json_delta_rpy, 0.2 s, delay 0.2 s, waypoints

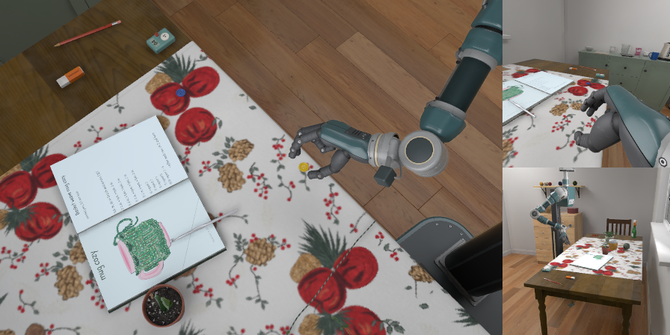R 258 -391 837, 60 -22 -77, 5 -95 31, 36, tips 15 21 124, 24 73 126, 6 72 125, -10 40 66, -21 39 59. Camera 521 -145 1669, -19 -33 -92, -81 58 -4

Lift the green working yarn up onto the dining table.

{"arm": {"position": {"x": -31.7, "y": 6.8, "z": 3.1}, "rotation": {"roll": 0.9, "pitch": -1.4, "yaw": 6.5}, "grip": 0.34, "thumb": {"thumb_x": 0.0, "thumb_y": 2.1, "thumb_z": 0.0}, "index": {"index_x": 0.0, "index_y": -1.0, "index_z": 0.0}, "middle": {"middle_x": 0.0, "middle_y": -3.0, "middle_z": 0.0}, "ring": {"ring_x": -0.1, "ring_y": 0.4, "ring_z": -0.2}, "little": {"little_x": 0.0, "little_y": 0.1, "little_z": -0.3}}}
